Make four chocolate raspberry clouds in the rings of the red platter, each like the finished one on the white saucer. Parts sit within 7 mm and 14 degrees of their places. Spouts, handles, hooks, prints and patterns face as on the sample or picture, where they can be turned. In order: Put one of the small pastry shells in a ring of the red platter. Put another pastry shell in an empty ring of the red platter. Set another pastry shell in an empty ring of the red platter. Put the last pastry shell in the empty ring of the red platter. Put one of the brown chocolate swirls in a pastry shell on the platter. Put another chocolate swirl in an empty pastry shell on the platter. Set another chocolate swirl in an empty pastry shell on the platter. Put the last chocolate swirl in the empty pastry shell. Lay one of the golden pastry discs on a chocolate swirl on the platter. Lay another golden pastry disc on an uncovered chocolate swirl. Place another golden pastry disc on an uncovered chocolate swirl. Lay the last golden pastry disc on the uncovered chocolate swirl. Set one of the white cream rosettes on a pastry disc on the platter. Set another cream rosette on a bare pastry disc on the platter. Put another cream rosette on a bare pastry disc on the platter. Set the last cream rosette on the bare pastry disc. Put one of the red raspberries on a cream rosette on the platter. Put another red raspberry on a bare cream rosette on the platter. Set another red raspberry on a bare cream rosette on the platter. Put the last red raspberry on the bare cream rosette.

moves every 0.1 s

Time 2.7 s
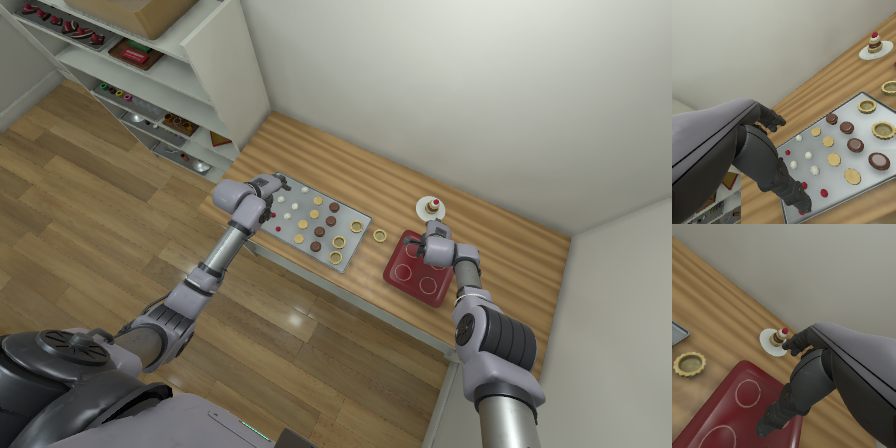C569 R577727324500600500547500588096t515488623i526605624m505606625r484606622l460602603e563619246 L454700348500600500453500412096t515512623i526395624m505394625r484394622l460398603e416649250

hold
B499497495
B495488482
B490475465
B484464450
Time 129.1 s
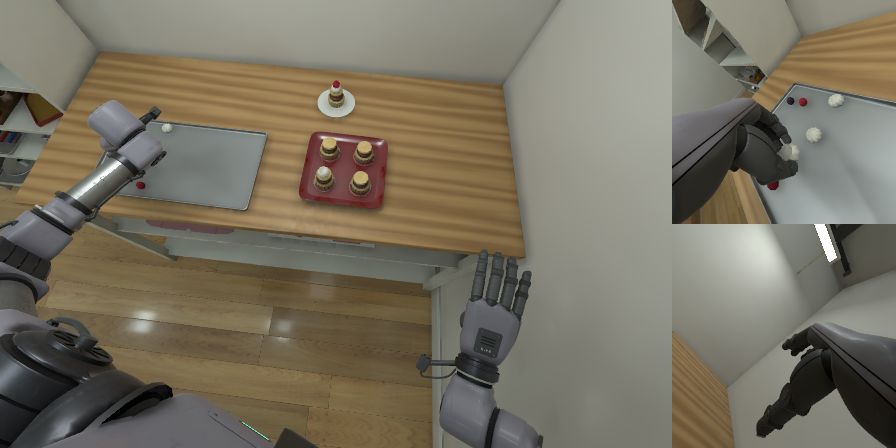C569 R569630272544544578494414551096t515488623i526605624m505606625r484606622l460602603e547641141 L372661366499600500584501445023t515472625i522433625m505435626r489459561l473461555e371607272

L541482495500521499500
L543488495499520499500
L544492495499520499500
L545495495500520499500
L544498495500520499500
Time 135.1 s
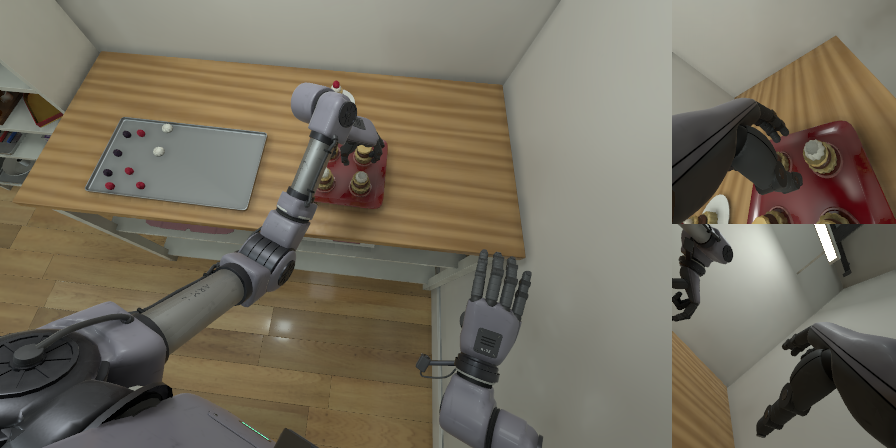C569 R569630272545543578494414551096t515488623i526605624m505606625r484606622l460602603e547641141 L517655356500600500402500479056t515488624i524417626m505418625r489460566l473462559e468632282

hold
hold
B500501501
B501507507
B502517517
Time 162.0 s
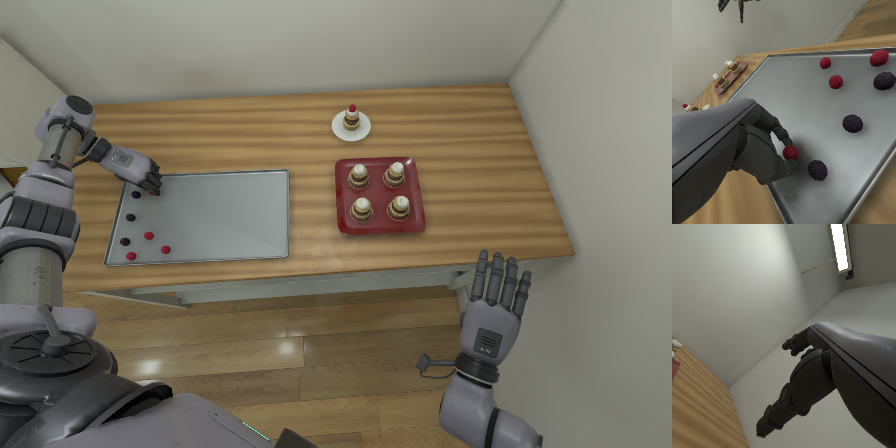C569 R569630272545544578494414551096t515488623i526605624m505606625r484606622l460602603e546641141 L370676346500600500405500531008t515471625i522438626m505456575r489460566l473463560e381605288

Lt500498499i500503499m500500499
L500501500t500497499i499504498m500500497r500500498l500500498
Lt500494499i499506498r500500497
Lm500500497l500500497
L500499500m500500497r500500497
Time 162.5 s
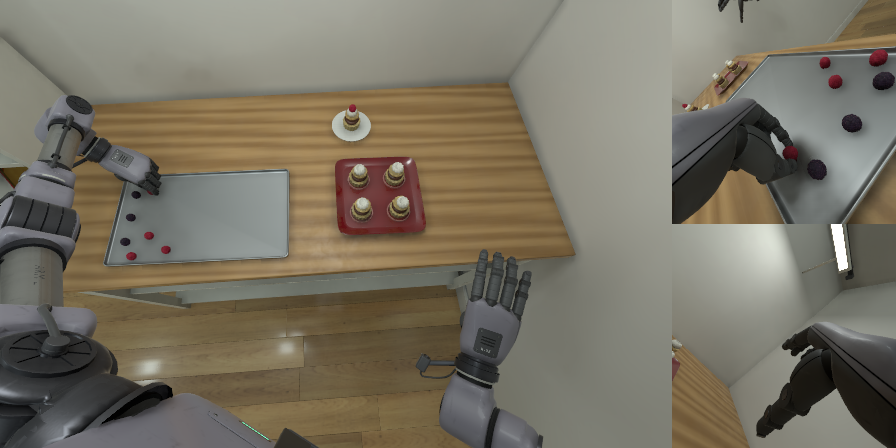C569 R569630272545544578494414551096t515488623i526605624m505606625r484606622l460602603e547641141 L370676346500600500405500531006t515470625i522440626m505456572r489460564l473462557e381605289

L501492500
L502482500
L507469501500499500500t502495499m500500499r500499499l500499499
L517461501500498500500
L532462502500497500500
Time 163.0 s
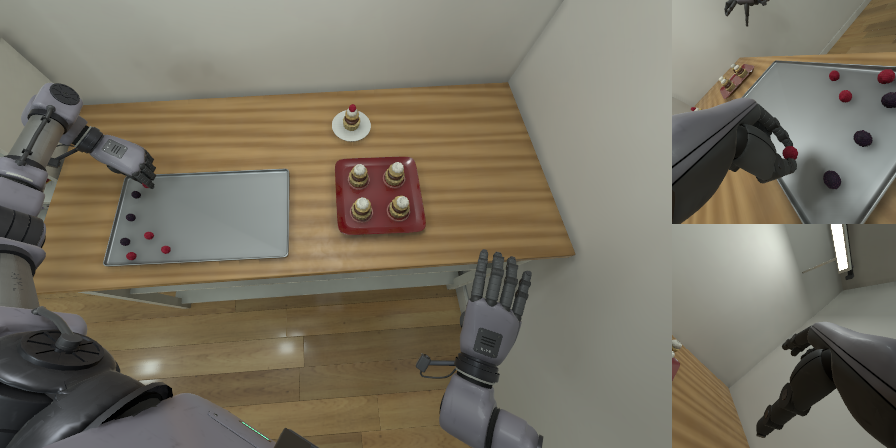C569 R569630272545544578494414551096t515488623i526605624m505606625r484606622l460602603e547641141 L374665347499600500404499529006t515469625i522440626m505456569r489459561l473462555e372597283

L545469502500497499500
L554478502499497498500
L557485503499497499500
L557491503500496499500
L557495503501496499500
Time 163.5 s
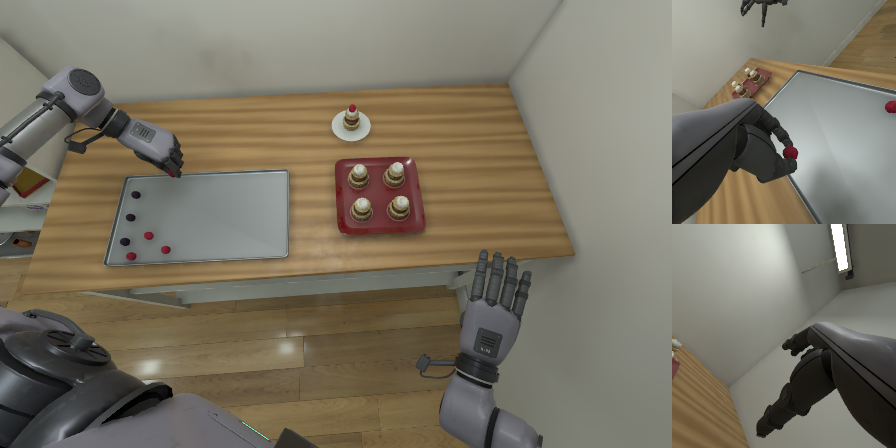C569 R569630272545543578494414551096t515488623i526605624m505606625r484606622l460602603e546641141 L400654348499600499403499524006t515469625i522440626m505456569r489459561l473462555e366586280

L558497504501497499500
L557499504500497499500
L558500504500497499500
L557500504500497499500
L557500504500497500500
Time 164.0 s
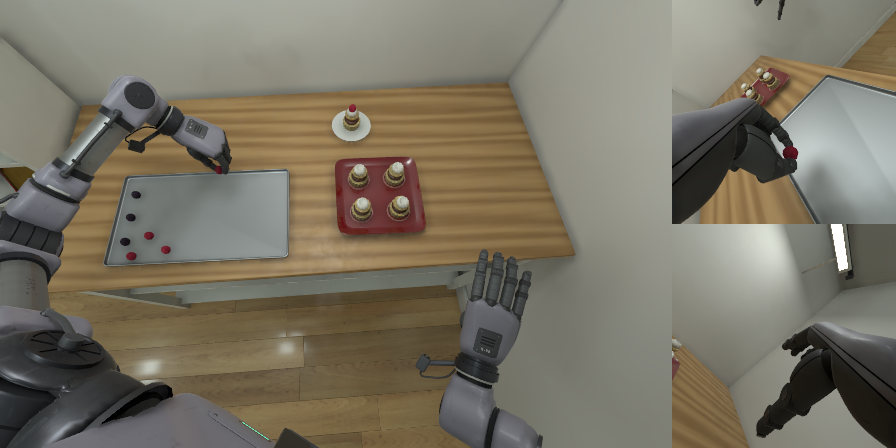C569 R569630272545543578494414551096t515488623i526605624m505606625r484606622l460602603e546641141 L430653349500600499402500519006t515469625i522440626m505456569r489459561l473462555e378608282

L557500504501496500500
L558500503501496500500
L558500503500497500500
L556500503500497500500
L557500503500497500500
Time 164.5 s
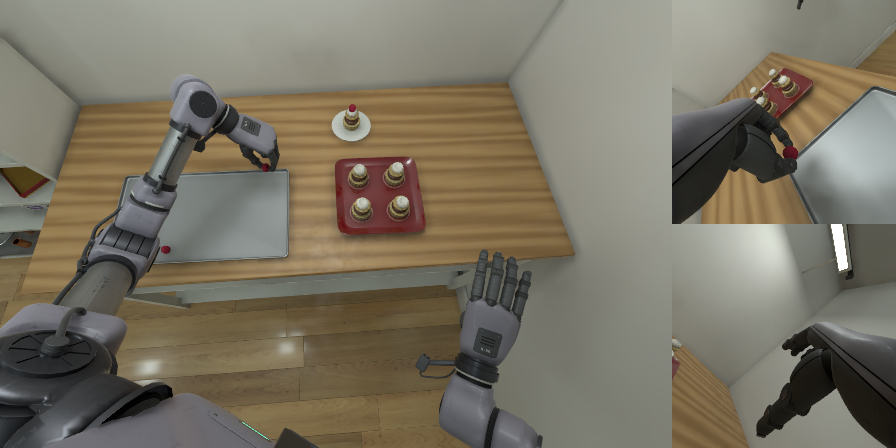C569 R569630272545543578494414551096t515488623i526605624m505606625r484606622l460602603e546641141 L460653351500600499401500512006t515469625i522440626m505456569r489459561l473462555e406629286

L558500503500497500500
L557500503500497500500
L557500504501497500500
L556500503501497500500
L558500503500497500500
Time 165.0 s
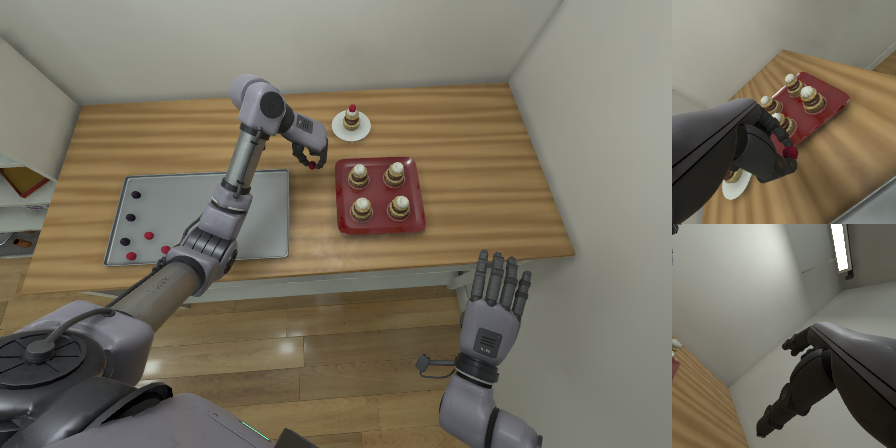C569 R569630272545543578494414551096t515488623i526605624m505606625r484606622l460602603e546641141 L490654352500600499400500507006t515469625i522440626m505456569r489459561l473462555e441635287

L558500503500497500500
L556500503501497500500
L556500503501497500500
L557499503501497500500
L557499504501497500500
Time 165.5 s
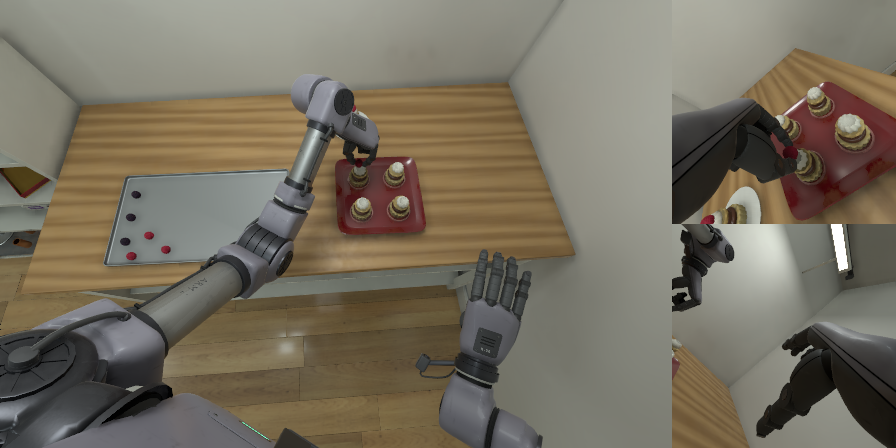C569 R569630272545543578494414551096t515488623i526605624m505606625r484606622l460602603e546641141 L520654354500600499400500501006t515469625i522440626m505456569r489459561l473462555e469629286

L554500503501497500500
L550500503500497500500
L540500502
L527500502501498500500
L513500501
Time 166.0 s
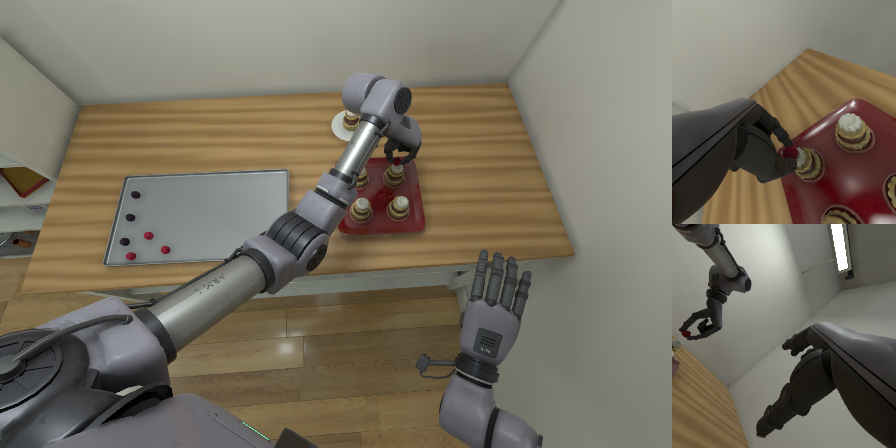C569 R569630272545543578494414551096t515488623i526605624m505606625r484606622l460602603e546641141 L543653355499600499400499497006t515469625i522440626m505456569r489459561l473462555e484618287

hold
L500500500
hold
L500501501
L501506502500500499500
L501511504
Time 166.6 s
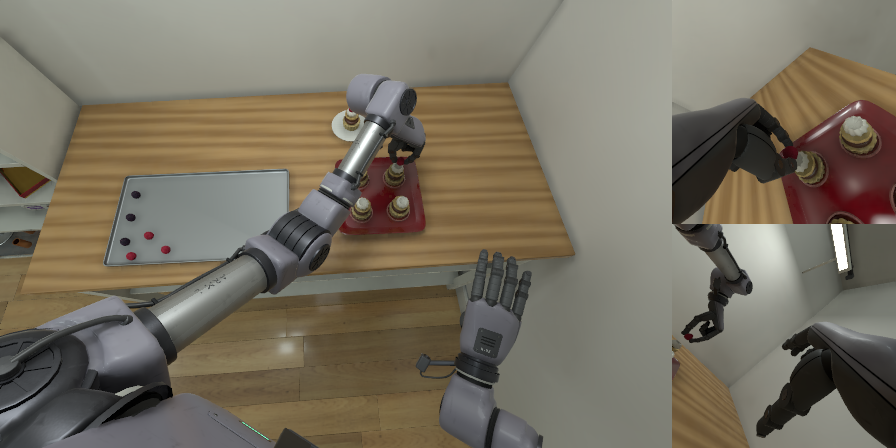C569 R569630272545544578494414551096t515488623i526605624m505606625r484606622l460602603e547641141 L544654355500600500400500497006t515469625i522440626m505456569r489459561l473462555e485617287

L501514504
L500514503
L500510502
L500505501
hold
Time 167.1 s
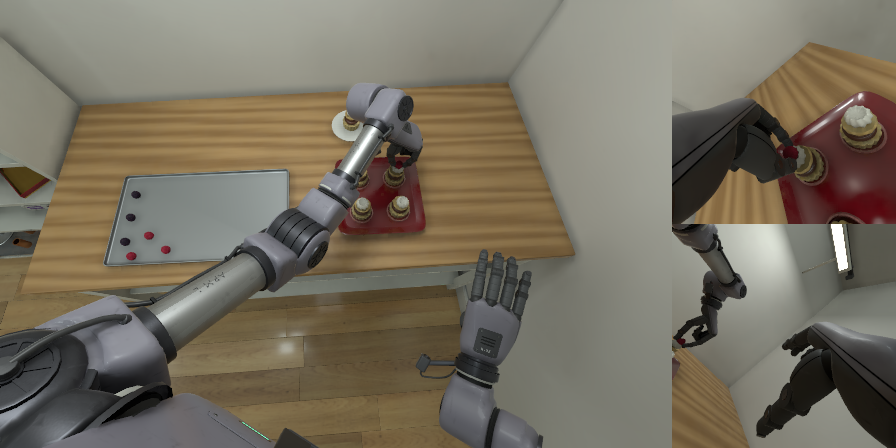C569 R569630272545544578494414551096t515488623i526605624m505606625r484606622l460602603e547641141 L545660357500600500400500497006t515469625i522440626m505456569r489459561l473462555e484617288

hold
L500501499
hold
Lt501496499i500503499
Lt500499500i500501500
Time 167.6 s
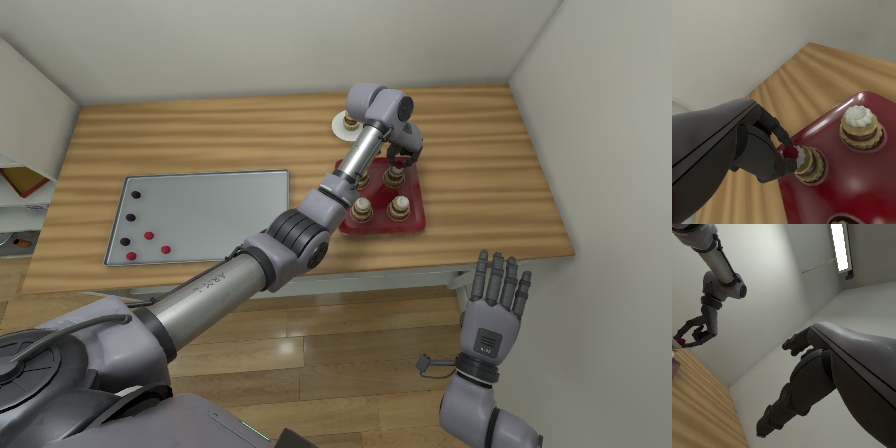C569 R569630272545544578494414551096t515488623i526605624m505606625r484606622l460602603e547641141 L545660356500600500400500497006t515469625i522440626m505456569r489459561l473462555e484617287

L500500500500501500500t500501500i500499500
L500500500500502500500
Lt500501500i500499500
L500499500500501500500t500501500i500499500
L500498500500501500500t500503500i500497500
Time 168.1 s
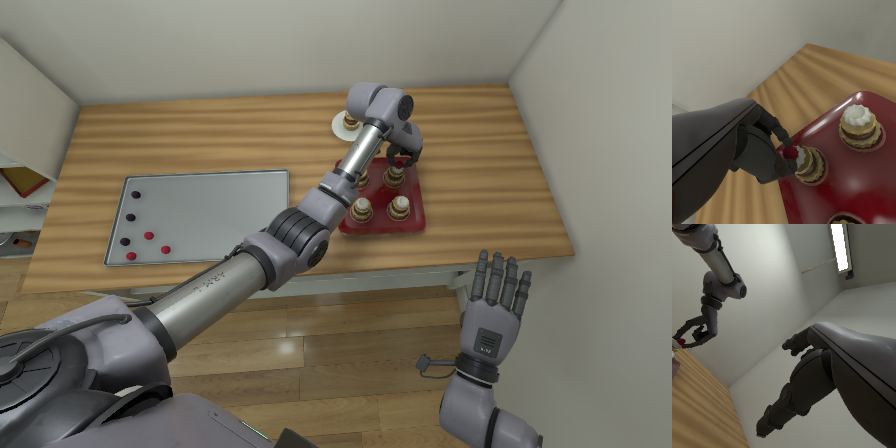C569 R569630272545544578494414551096t515488623i526605624m505606625r484606622l460602603e547641141 L545660356500600500400500499009t515471625i522438626m505456569r489459561l473462555e484617288

L500492500t500506500i500493500m500500502r500500501l500500501
L498485501500501500500t500508500i501491500m500500503r500501503l500501503
L488480504t500510500i501489500m500500504r500501504
L475480508t500508500i501491500m500500503l500501503
L462487511500501500500m500500502r500500502
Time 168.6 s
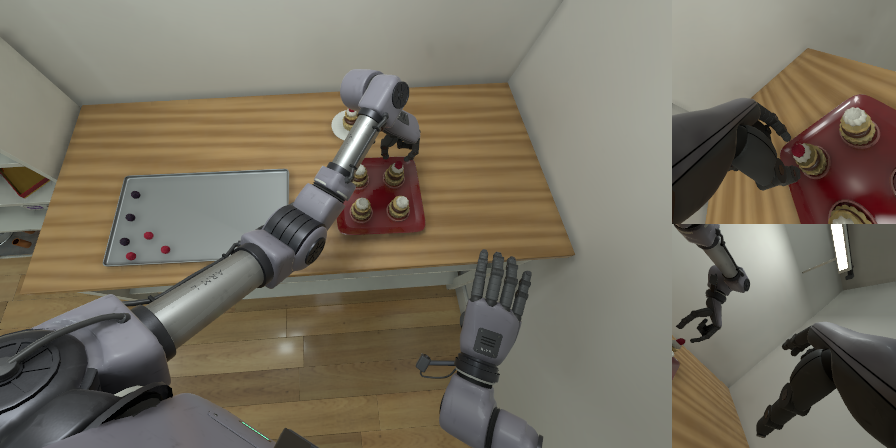C569 R569630272545544578494414551096t515488623i526605624m505606625r484606622l460602603e547641141 L540652358500600500400500500026t515482625i523426626m505456573r489460565l473463558e482617289

L454494514l500500501
L450499515499502500500m500500501
L451500515
L451500516500501500500
L450501516500501500500
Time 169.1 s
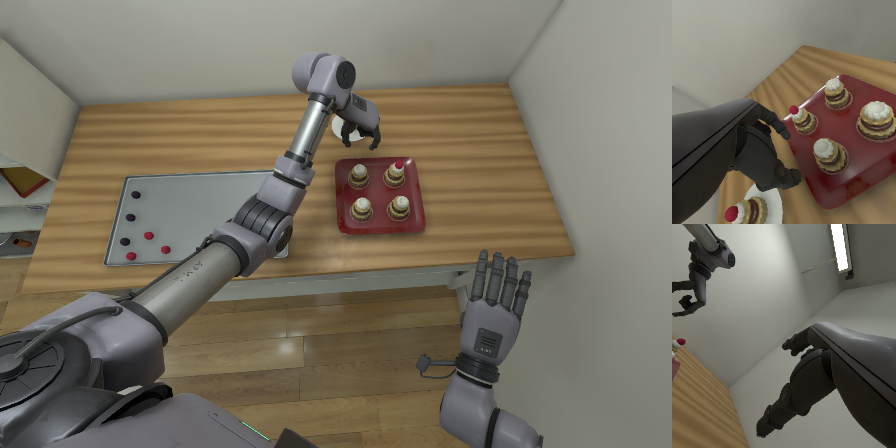C569 R569630272544544578494414551096t515488623i526605624m505606625r484606622l460602603e547641141 L515651366501600500400501502029t515484625i523423626m505456574r489460566l473463559e465621296

L450501515
L450500515500501500500
L451500515500501500500
L453500514500502501500
L460500512
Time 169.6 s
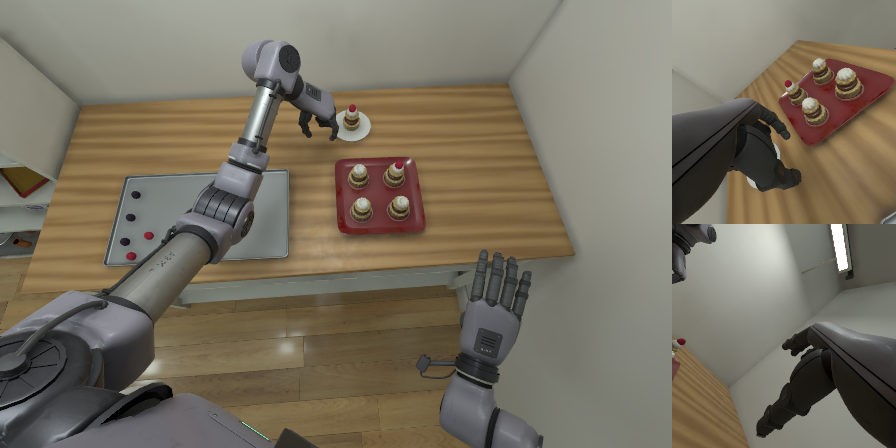C569 R569630272544544578494414551096t515488623i526605624m505606625r484606622l460602603e547641141 L489651374500600500400500505029t515484625i523423626m505456574r489460566l473463559e447621302

L471500509
L484501505
L495500502
hold
hold
